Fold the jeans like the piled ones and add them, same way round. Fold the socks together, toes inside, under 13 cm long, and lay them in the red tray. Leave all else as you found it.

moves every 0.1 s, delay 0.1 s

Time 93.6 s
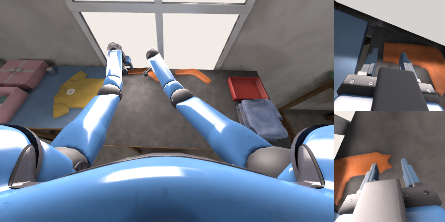C562 R489655402515596523571505430056e517600317 L425655425500593536599495512053e436603324 E500562

R498511501501500499500 L500510500500499500500
R499509501502500499500 L500509499500499500500
R500507501 L500508499500499500500
R501506500 L500506500
R500505500 L500505500
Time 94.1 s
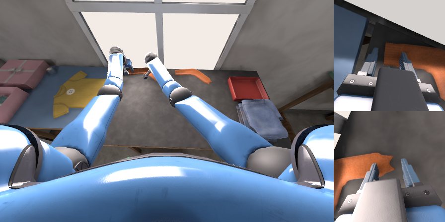C562 R488661402517595525571505430056e516599317 L425660425499593536599495515053e436603324 E500562

R500504500 L500504500
R500502500
hold
hold
R499501501500500500494 L502502500500500499495
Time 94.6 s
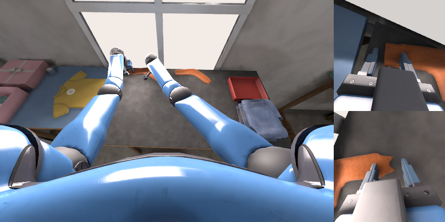C562 R488662403517595525571506430056e516598318 L425662425499593536599495515053e436602325 E500562

R498501502500500501488 L503502500500500499489
R497501503 L504502500500500499500
R497501503501500501481 L505502500500500498491
R497501503 L504502501
R497501503501500501490 L504502501500500498494
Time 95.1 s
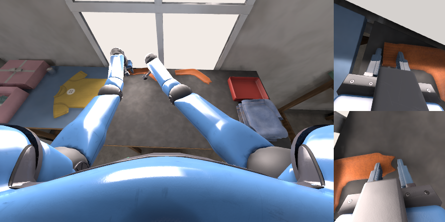C562 R488662403516595525571506430039e515596319 L426662425500593537599494515037e436603325 E500562

R497501504501500501490 L505502501
R498501503501500501497 L505502501500500498490
R498501503502500502500 L505502501500500498490
R498501503502500502491 L504502501500500498497
R498501503502500502500 L504502501501500497500
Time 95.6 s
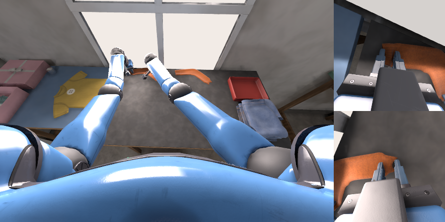C562 R486662405514595527571509430026e515595319 L427662425502593537598492515023e436602325 E500562

R497501503502500502497 L504502501501501497490
R497501503502500502500 L504502501500501497490
R497501503502500503493 L505502501500500495490
R498501503503500503493 L505502502501500494493
R498501504503500503495 L505502502501500494493
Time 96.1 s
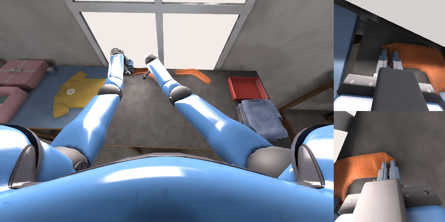C562 R485662406511595531571514431005e516598318 L429662426507593537598487515014e436602325 E500562

R498501503502500502500 L505502501501500496493
L503502501501500498495
hold
L500502501500500500500
hold
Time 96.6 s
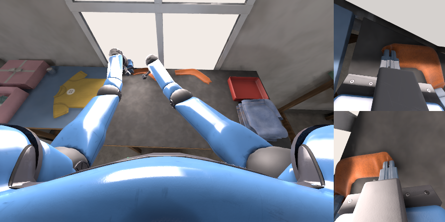C562 R484662407508594533570519431002e516601317 L430661426512592538597481515004e435603324 E500562

hold
hold
hold
R501499500501500500500 L500500500
R501497500 L500498500502500499500
R500494499502500499500 L500494500503500499500
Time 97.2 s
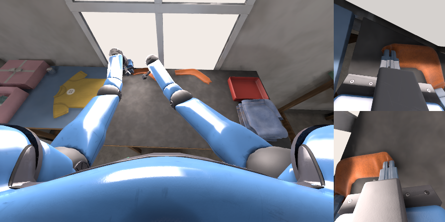C562 R484662406508594534570519431002e517602316 L431661425512592538597481515003e435603324 E500562

R500490497504501498500 L500489499504501499500
R501486495505501498500 L502486497505501498500
R503484495506501498500 L503484497506501498500
R505483495507501498500 L505483497506501498500
R507483495507501497500 L508483497507501497500
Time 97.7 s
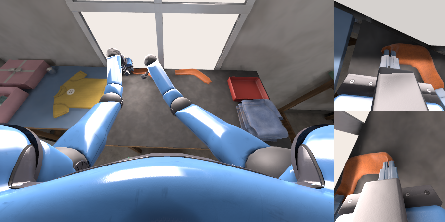C562 R485655405511590542570523432002e517609311 L432655424515587546597477511003e435611319 E500562

R509484495506501497500 L509483497506501497500
R509485496505501498500 L509484497506501498500
R508486497505501498500 L509486498505501498500
R508488497504501498500 L509489497504501498500
R506492497503501499500 L507491498503500499500
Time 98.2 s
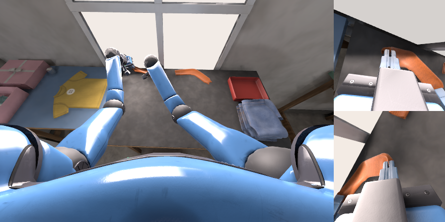C562 R490646402516584551570527434002e519617306 L437646423520581555596472507003e436618314 E500562

R504495498502500499500 L504495499502500499500
L502498500
hold
hold
hold
R507493501503501499500 L507493502503501499500
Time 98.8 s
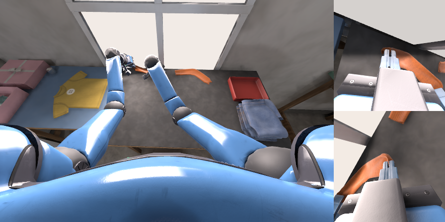C562 R491645402517583553570528434002e520619304 L438645423521579557595471506003e437619313 E500562

R514487502505501498500 L514486504505501498500
R518486502505501498500 L518485504505501498500
R519487503505501498500 L520487504504501498500
R520490503504501499500 L521490503504501499500
R521493502503501499500 L522492503504501499500
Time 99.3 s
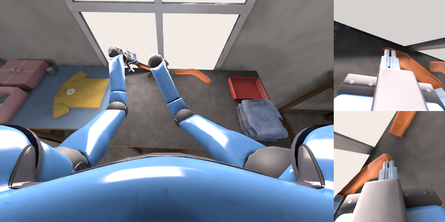C562 R499639403520578559570531435002e522622303 L446638425524574563594467502003e439620312 E500562

R522495502 L523495503
R524496502502500499500 L523497503502500499500
R525497501502501499500 L525497503502501499500
R526498501 L527498503
R527499501501501499500 L529498503501501499500
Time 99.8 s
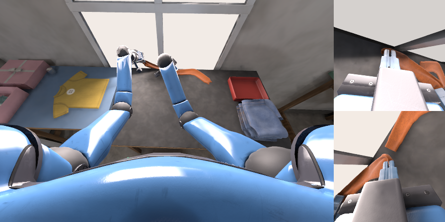C562 R512636404522575562569532436002e528626302 L460636426526571565594466499003e445621312 E500562

R529499502 L530499503
R531499501501501500500 L531499502501501500500
R530499500 L530498502
R518499500 L519499501
hold
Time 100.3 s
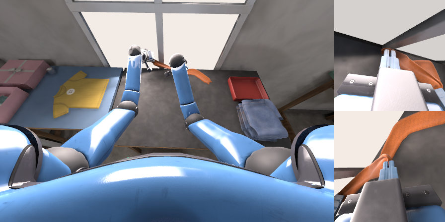C562 R528636405523574563569533435002e535629300 L476636428527570566594466498003e452619313 E500562

hold
R499499500
hold
hold
R501500500
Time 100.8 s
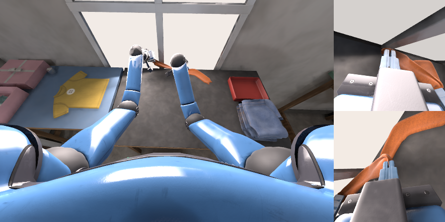C562 R528636405524574563569533435002e536629301 L476636428527570566594465498003e453619313 E500562

hold
R500500500
hold
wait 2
B499493501
B499480501
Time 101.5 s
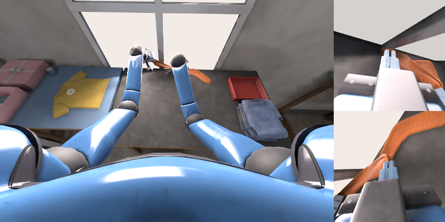C562 R528636405524574563569533435002e536629301 L476636428528570566594465498003e453619313 E500562

B499466501
B499455500
B498447500
B498443500
B499444501
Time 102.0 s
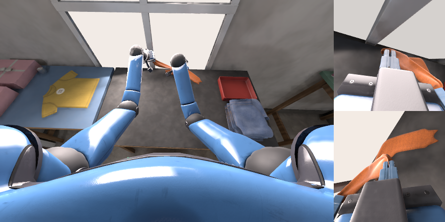C562 R528636405523574562569533435002e533629301 L476636428528570566594465498003e449619313 E500562

B499449501
B499456501
B499466500
B499480500
hold
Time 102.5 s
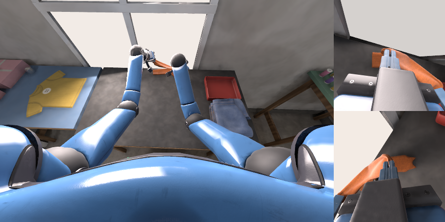C562 R528636405523575563569533435002e534629301 L476636428527570566594466498003e450619313 E500562

hold
hold
hold
hold
hold
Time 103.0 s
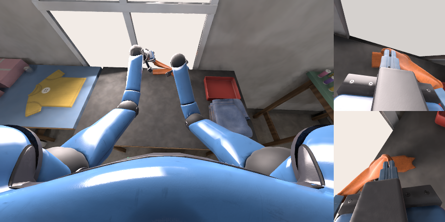C562 R528636405524574563569533435002e537629301 L476636428528570566594465498003e453619313 E500562

hold
hold
hold
hold
hold
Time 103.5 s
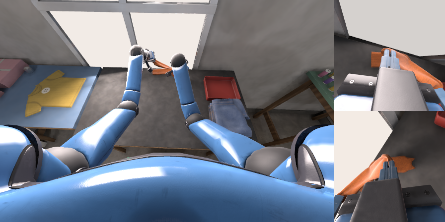C562 R528636405524574563569533435002e537629301 L476636428528570566594465498003e453619313 E500562

hold
hold
hold
hold
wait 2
R503504501 L503504501
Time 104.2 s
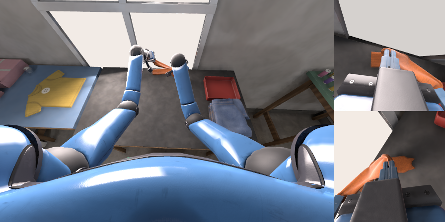C562 R528636405524574563569533435002e536629301 L476636428527570566594465498003e453619313 E500562

R506509503 L507508502
R507511503 L508510503
R506511502 L506511502
R505511502 L504510501
R503510501 L502511500
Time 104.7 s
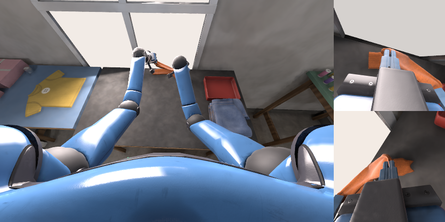C562 R531641406524575562569533435002e538630300 L479640429527570566594465498003e454619313 E500562

R501510500499499501500 L501511500499500500500
R500511499498499501500 L500511499498500501500
R499511498496500502500 L500510498496500502500
R499511497495500502500 L500510497495500502500
R499510498494500502500 L500510497494500503500
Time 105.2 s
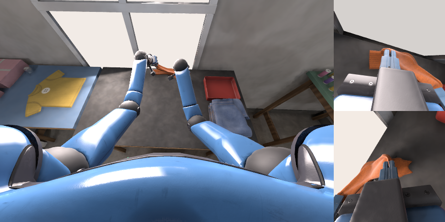C562 R532647406522577560568532434002e539631299 L480647429526573563594467499003e455619314 E500562

R499510498494500503500 L499511498494500503500
R500510497494500503500 L499510498494500503500
R500510496493500503500 L499510497493499503500
R500510496492500503500 L500509496492499503500
R499509497492500504500 L499509496492500503500
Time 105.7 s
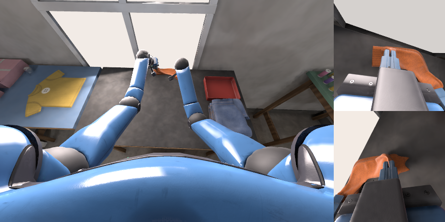C562 R531653405518585550567527431002e540629302 L479653428522581554596472503003e456614317 E500562

R499508497493500504500 L499508497493500503500
R500507497494500503500 L499508497494500503500
R500507498495500502500 L500506497495500503500
R500505498495500502500 L500505497495500502500
R499504498496500502500 L500504498496500502500
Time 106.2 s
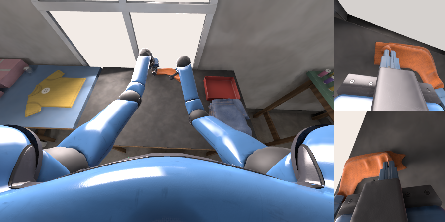C562 R531658403513591539566522428002e541626305 L479657426517588544597478506003e458608321 E500562

R499505499497500501500 L499505499496500502500
R500504499497500501500 L500503500497500501500
R500503499497500501500 L500502499498500501500
L500501499
L500501499499500500500
